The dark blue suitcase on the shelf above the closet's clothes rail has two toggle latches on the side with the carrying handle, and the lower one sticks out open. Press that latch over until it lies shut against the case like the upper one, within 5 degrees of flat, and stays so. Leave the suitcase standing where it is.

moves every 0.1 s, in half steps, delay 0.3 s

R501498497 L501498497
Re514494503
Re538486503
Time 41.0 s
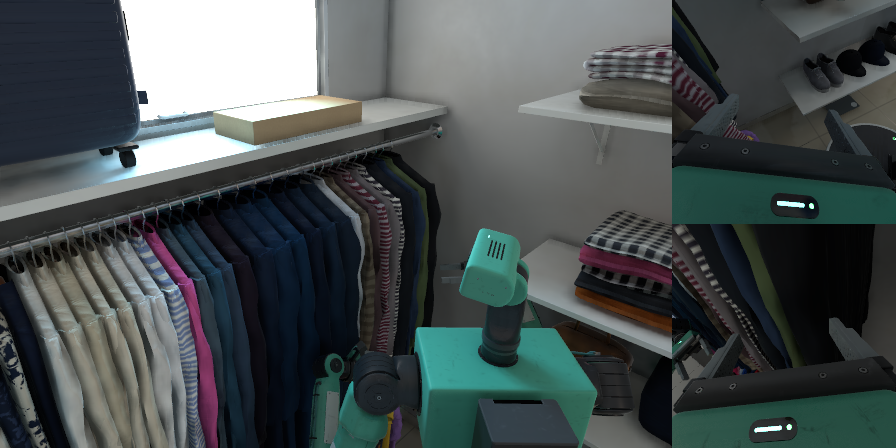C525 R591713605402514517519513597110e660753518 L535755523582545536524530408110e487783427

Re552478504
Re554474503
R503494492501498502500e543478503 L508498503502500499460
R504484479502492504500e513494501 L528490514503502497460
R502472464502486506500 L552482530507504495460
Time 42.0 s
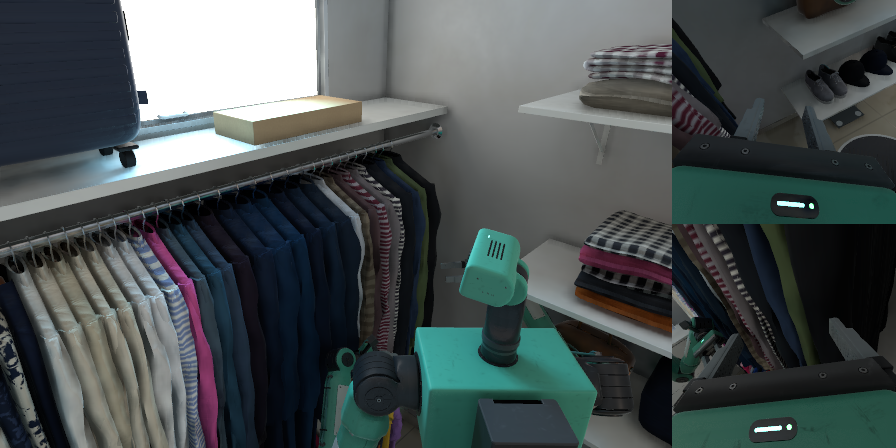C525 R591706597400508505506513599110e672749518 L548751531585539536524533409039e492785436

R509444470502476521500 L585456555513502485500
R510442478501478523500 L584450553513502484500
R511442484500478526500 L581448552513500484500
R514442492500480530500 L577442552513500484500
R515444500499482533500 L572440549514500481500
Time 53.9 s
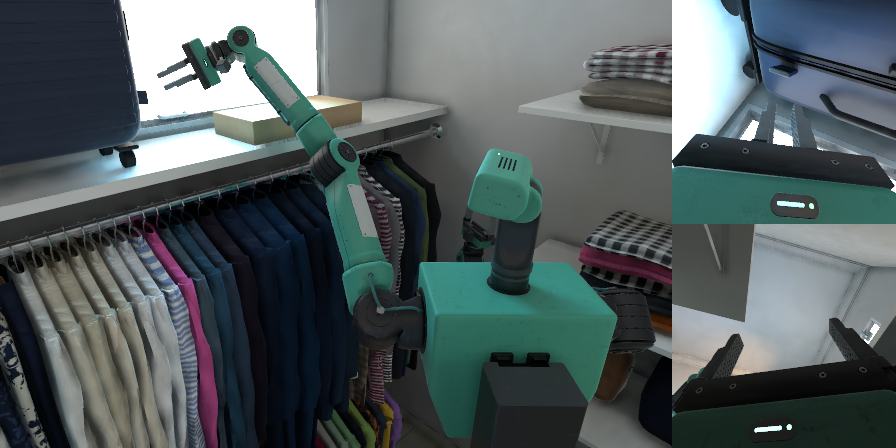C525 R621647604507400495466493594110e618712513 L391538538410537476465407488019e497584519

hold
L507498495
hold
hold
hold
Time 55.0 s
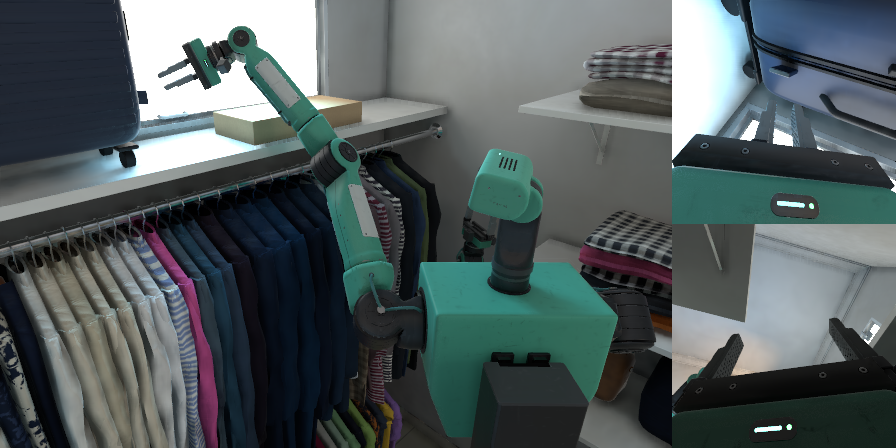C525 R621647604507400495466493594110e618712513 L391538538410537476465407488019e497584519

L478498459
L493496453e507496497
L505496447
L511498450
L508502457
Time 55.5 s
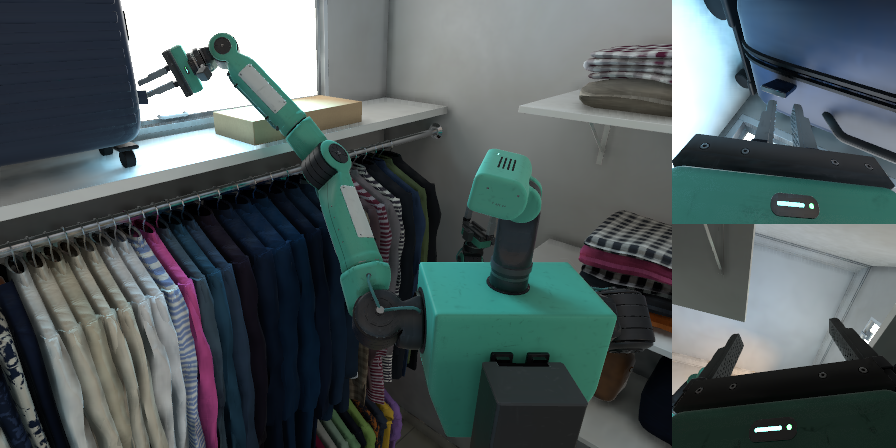C525 R620647604507400495466493594110e617712513 L380542532410537476465407488019e492585518

L500510470
L492520482499500503500
L488524488497500503500
L486522489497498503500
L479528487498498501500
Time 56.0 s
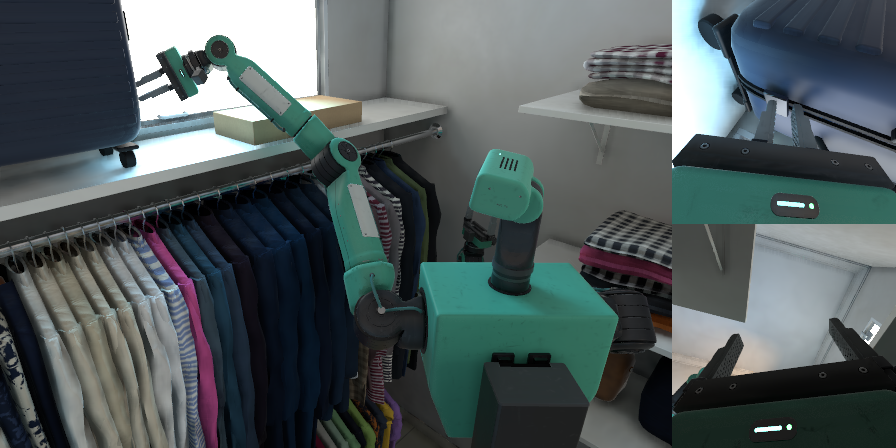C525 R621647604507400495466493594110e618712513 L381543521410536476465407488020e498585520

L473532488497498499500
L468536486
L462540484499498494504
L457544482
R488494497 L452548480503498492500
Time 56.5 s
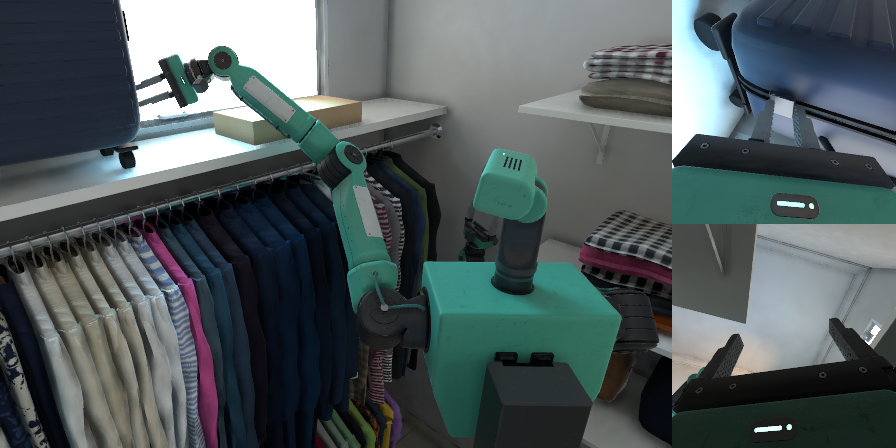C525 R622648604507400495466493594110e617712513 L381544521408530475472404492025e499588523

L451550478502498490500
L448552475
L448554477
L450554480
L456554484
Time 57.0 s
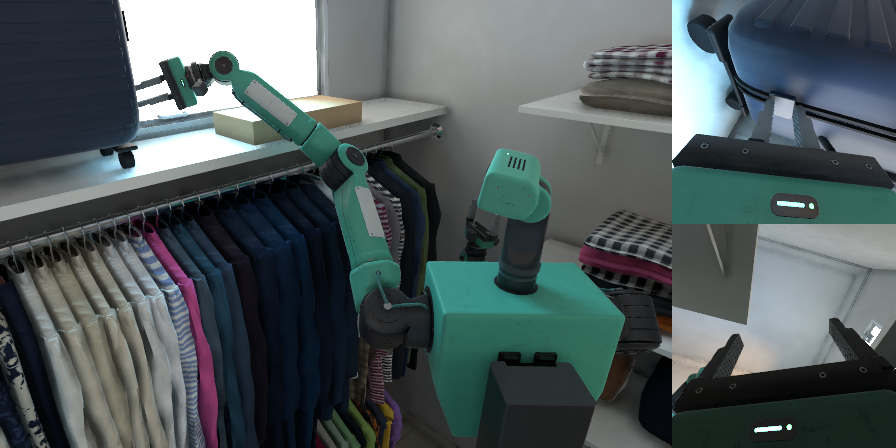C525 R624648604508400495466493594110e617712513 L380544520406525475476403494024e499590524

L459554487504498483490
R487496499 L466548493505498482500
L478540499506498480500
L488530503508498479500
L501518506509498481495
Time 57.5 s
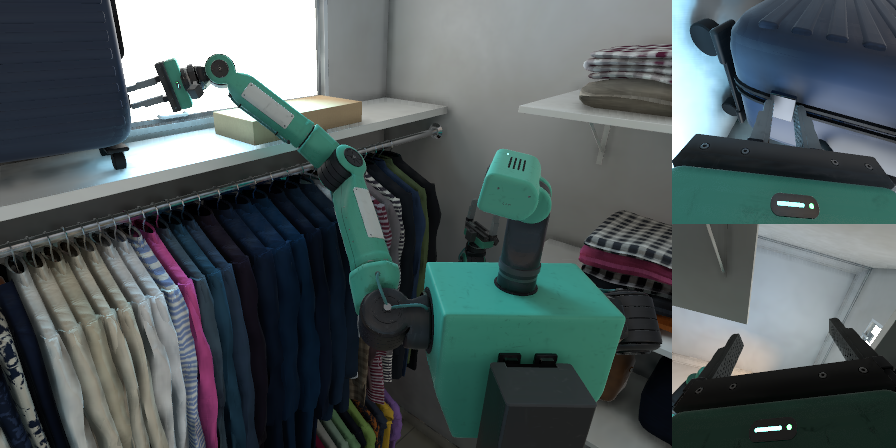C525 R623647603507400495466493594110e617712513 L378544518406523475477403495026e498590524

L510508509507500482500
L520494515508500483500
R504500500 L532484523
L543480529
L551480528
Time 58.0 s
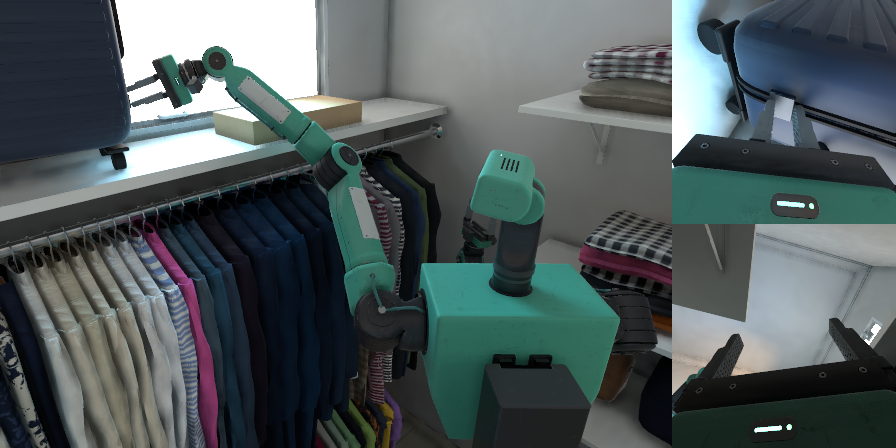C525 R620647603507400495466493594110e617712513 L378544518408531475470405491022e498587522

L550486524
L536492517
R499498494 L517496508
hold
hold
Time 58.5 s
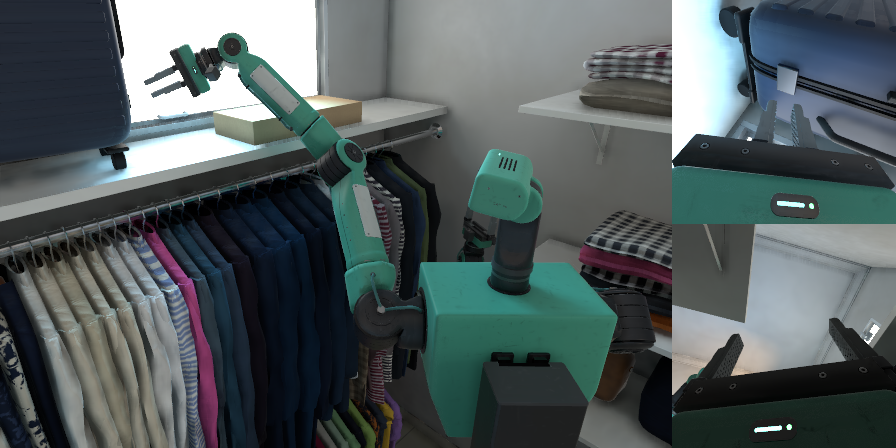C525 R621647604507400495466493594110e618712513 L388540527410536475466407488019e502585521

hold
L507498495
L509498496502502499540
L519498503500500500540
L531498511500498500540
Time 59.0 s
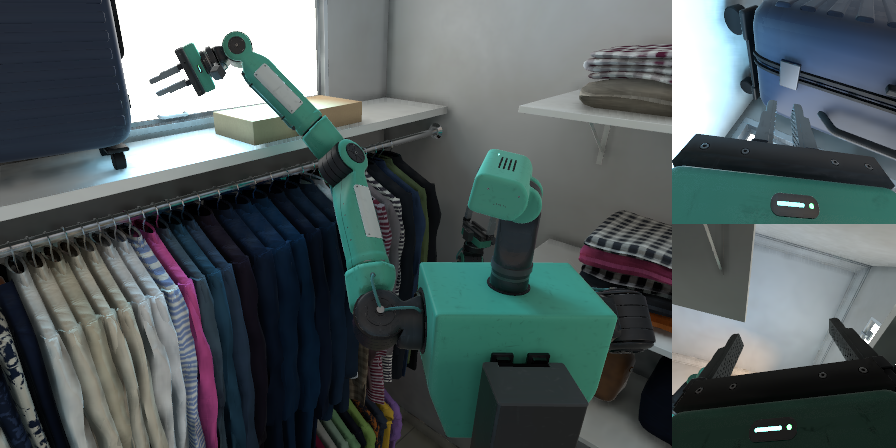C525 R620647604507400495466493594110e617712513 L390540528410536475466407488019e502585521

L548498520500500500540
L563498525500500500540
L570498526e546514515
L568498525e544512511
L554498518
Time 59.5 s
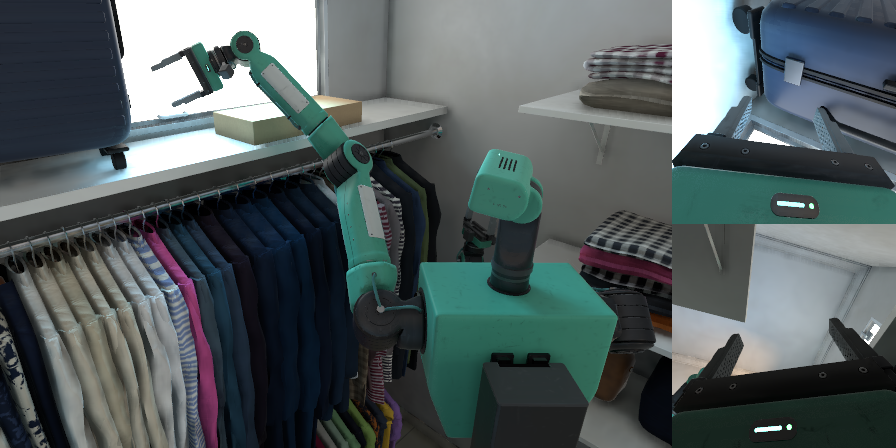C525 R621647604507400495466493594110e618712513 L395540531410537476465407488090e507586523

R500498496 L535498511500500500500
L517498504
hold
hold
hold
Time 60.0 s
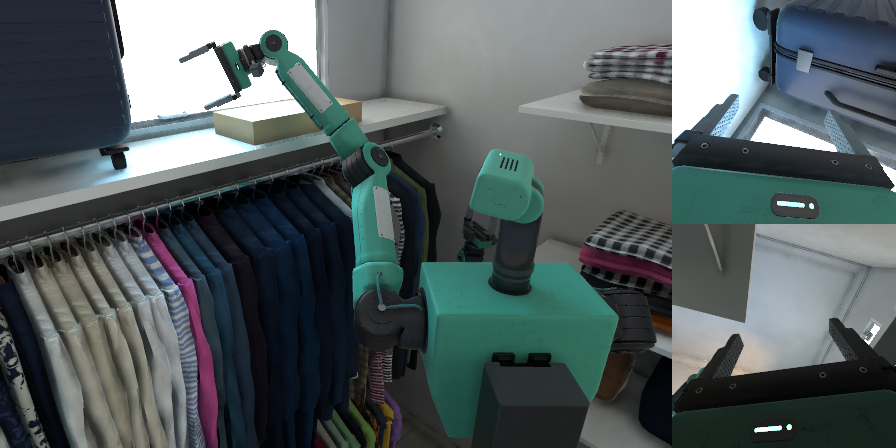C525 R621647604507400495466493594110e617712513 L410540538410536476466407488109e517589526

L505498496
hold
L506498498
hold
hold
hold
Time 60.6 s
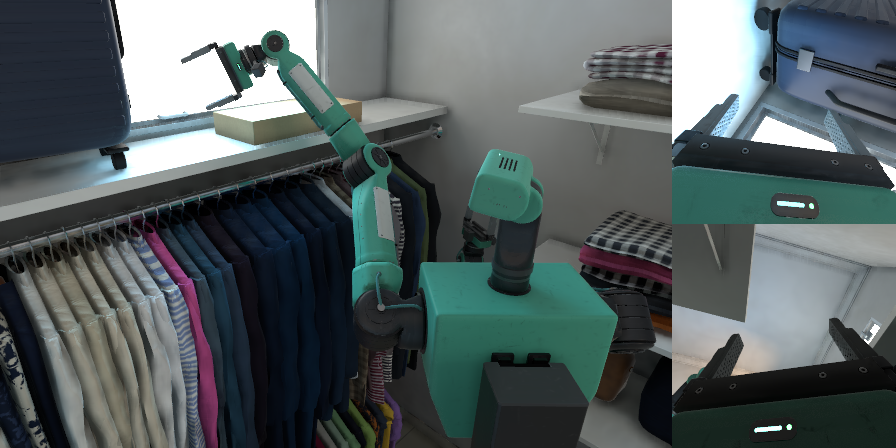C525 R621647604507400495466493594110e617712513 L411540538410536475466407488109e517589526

hold
hold
hold
L505498496
hold
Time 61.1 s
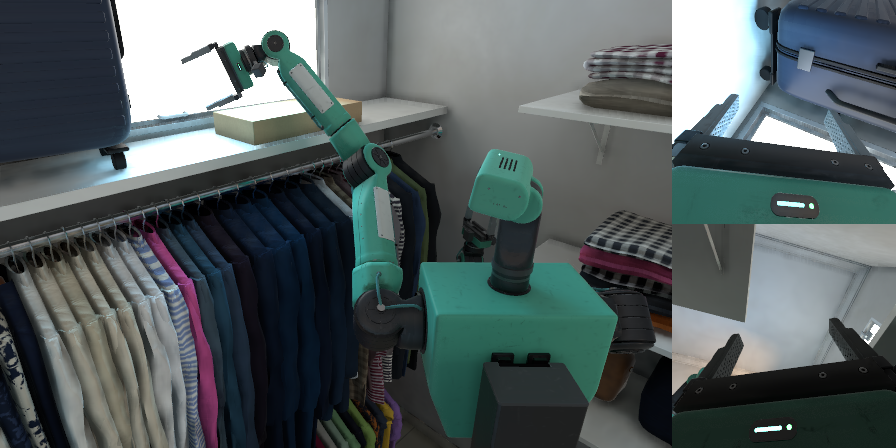C525 R621647604507400495466493594110e617712513 L411540538410536475466407488109e517589526

hold
hold
hold
hold
hold
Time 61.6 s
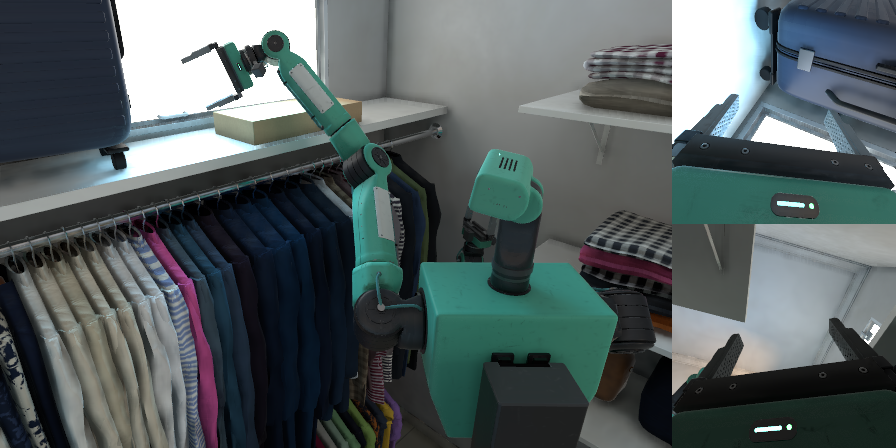C525 R621647604507400495466493594110e617712513 L411540538410536475466407488109e517589526

done
